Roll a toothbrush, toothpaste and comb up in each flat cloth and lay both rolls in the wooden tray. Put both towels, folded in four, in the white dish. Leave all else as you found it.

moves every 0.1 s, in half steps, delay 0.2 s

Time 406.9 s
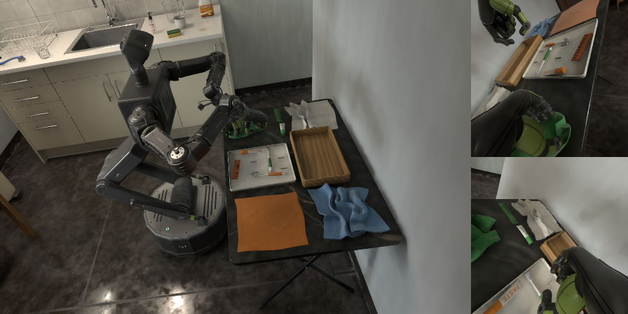C541 R491723541500600500590500543017t516524606i517570607m507543574r490540566l479539560e424691470 L459746580500600501423500564034t515478624i521429625m504429625r487428621l472427609e444698673

L508448515e496460513
L508452518499498501500
L508460524499492501500
L511464532500486500500
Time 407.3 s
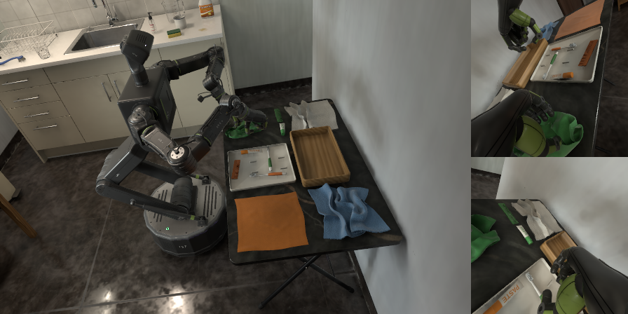C541 R491723541500600500590500543017t516524606i517570607m507543574r490540566l479539560e424691470 L460736583500600500423500564034t515478624i521428625m504429625r487428621l472427609e443691676

L511470541500482500500
L510472551500480500500
L510472562500482500500
L511476570500482500500
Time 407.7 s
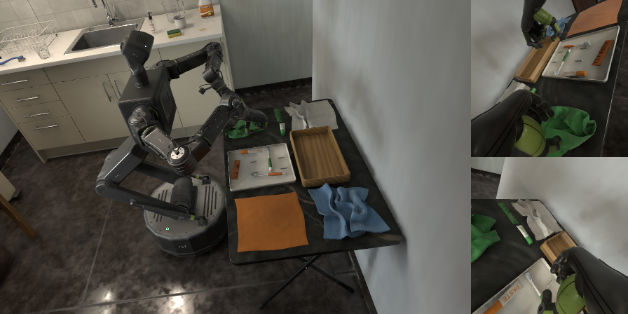C541 R491723541500600500590500543017t516524606i517570607m507543574r490540566l479539560e424691470 L463730592500600500415500553034t515478624i521428625m504429625r487428621l472427609e440687682

L514476579501482499500
L512478586501482501500e448486561
L513482592501482501500
L513484589500484500500
